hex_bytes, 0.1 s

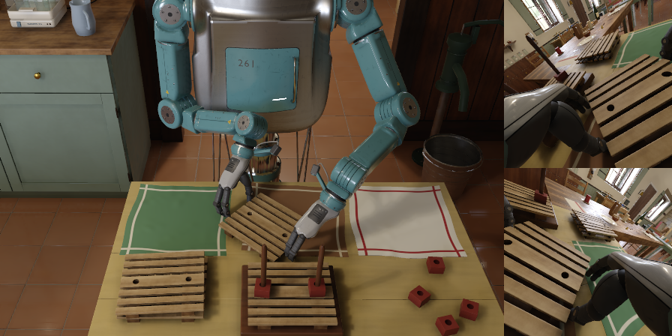R -35 960 1039, 15 98 -15, -72 1 -69, 69, tips 15 5 124, 21 89 125, 4 89 125. L 123 960 896, -17 98 13, 62 0 78, 68, tips 15 -5 125, 21 -88 126, 4 -89 125. Base. Camera 1779, 0 62 78, 100 0 0

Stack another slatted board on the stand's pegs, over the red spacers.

80080080080080080048580080080080080080080080080080080080080080080047F7FB8077F3800800800800800800800800800
